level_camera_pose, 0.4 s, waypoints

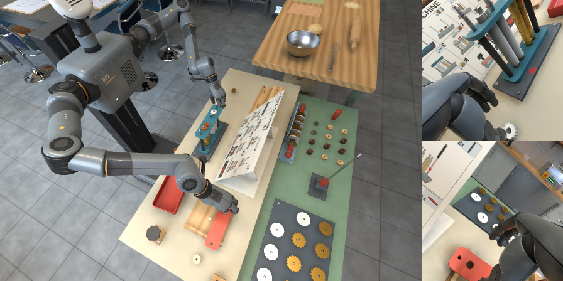R 5 727 181, -1 100 1, 90 1 -43, 70, tips 17 4 123, 27 90 125, 6 90 125, -13 40 67. L -9 792 735, 0 100 0, -59 0 81, 38, tips 17 -20 124, 26 -74 125, 6 -74 125, -13 -40 67. Base. Camera 857, -4 85 53, 100 5 0
R501682295499600501590501457070t500500500i500500500m500500500r500500500 L498698434500600500441500581038t500500500i500500500m500500500r500500500 B500500500

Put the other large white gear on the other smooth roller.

R501682295499600500590501457070t500501500 L497704436500600500443500582037
